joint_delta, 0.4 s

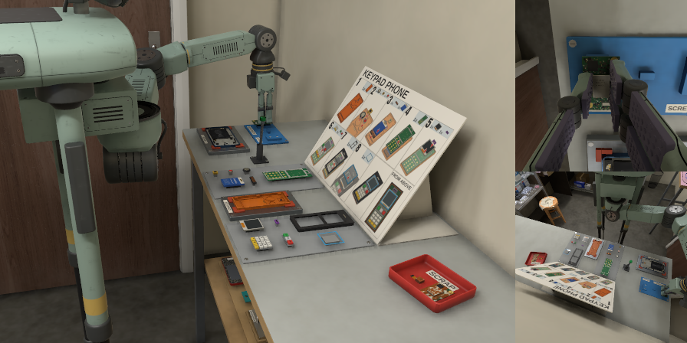R joints -75 106 86 74 76 94 10, 720 360 894, 7 1 -100, -17 -99 -2, 16. Torso joints 558. Base. Camera 26 -1025 1420, 40 81 -42, 90 -43 3

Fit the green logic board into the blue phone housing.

R308537414819554403353495 T499 B500500500
